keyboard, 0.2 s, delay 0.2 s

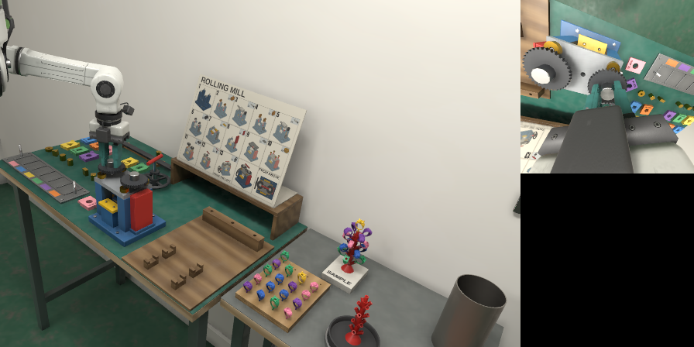R -364 557 1057, 0 100 0, -99 0 15, 26. Base. Camera 741, 6 46 89, 99 -12 0

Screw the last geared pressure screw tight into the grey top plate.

> e7 z15
